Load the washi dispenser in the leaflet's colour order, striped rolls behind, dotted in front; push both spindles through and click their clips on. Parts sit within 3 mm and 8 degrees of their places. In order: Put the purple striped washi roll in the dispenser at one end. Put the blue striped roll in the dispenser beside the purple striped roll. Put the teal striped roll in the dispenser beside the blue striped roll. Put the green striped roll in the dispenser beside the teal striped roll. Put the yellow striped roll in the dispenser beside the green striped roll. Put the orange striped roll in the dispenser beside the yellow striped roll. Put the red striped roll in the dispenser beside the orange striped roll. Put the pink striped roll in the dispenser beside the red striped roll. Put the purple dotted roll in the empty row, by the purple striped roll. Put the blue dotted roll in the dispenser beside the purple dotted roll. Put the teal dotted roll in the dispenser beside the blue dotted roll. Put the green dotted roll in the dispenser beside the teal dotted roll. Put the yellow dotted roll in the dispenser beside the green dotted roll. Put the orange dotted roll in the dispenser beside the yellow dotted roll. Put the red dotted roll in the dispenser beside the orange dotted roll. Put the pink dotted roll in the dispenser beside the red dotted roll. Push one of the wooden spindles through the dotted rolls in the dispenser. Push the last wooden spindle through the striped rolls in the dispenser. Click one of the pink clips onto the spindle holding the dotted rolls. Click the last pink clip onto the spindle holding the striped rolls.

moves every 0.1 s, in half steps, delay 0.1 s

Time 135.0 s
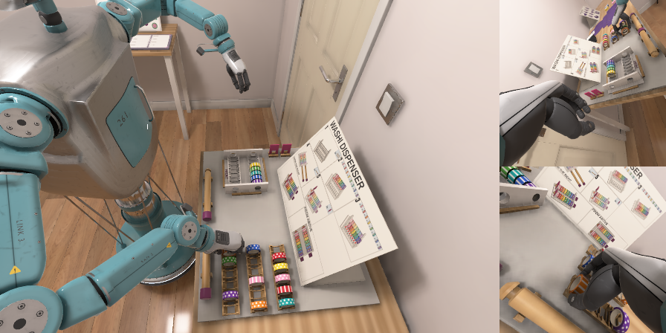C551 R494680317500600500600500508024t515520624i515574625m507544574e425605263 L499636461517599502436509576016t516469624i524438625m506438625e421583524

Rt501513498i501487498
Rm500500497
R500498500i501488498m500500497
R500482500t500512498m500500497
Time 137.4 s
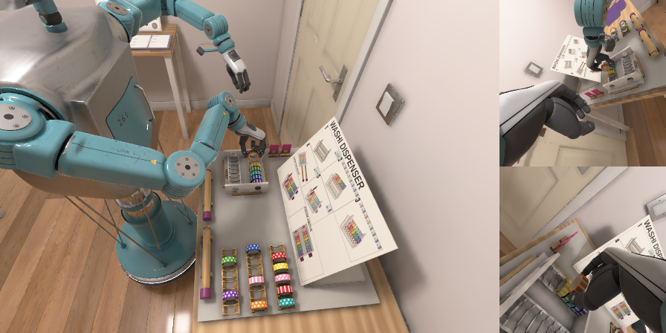C551 R514664402501597475600501509021t515522624i515572625m507545563e468612343 L499636461517599502436509576016t516469624i524438625m506438625e421583524

R507552505e489514513
R503550489
R501534486
R499516491
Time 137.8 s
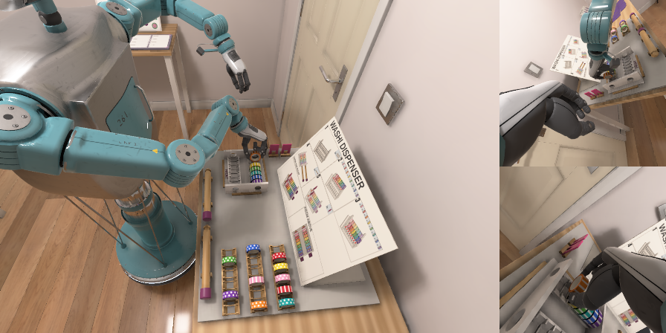C551 R515673403502597474600501509021t515522624i515572625m507545563e466615344 L499636461517599502436509576016t516469624i524438625m506438625e421583524

hold
hold
hold
R501510495
R500518493
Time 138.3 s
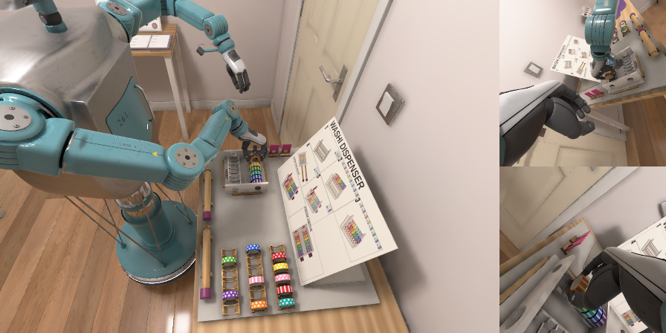C551 R515674403502597475600500509021t515522624i515572625m507545563e466616343 L499636461517599502436509576016t516469624i524438625m506438625e421583524

R499514498
R499504505502498499500
R500500504509498499500
R501502497514500501500
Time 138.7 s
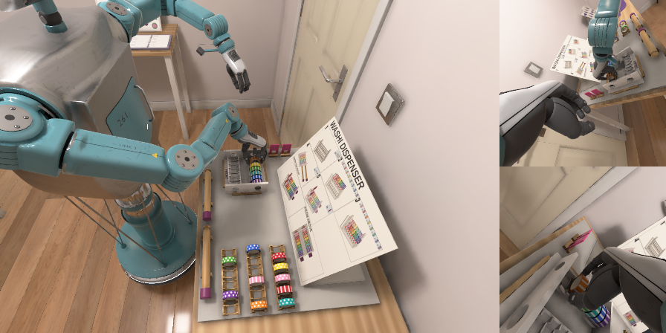C551 R515677403503597476600500510021t515522624i515572625m507545563e465617342 L499636461517599502436509576016t516469624i524438625m506438625e421583524

R500502493523500503500
R501502490527500503500
R501502490527500503500
R501502490522500501500t500509498i501491498
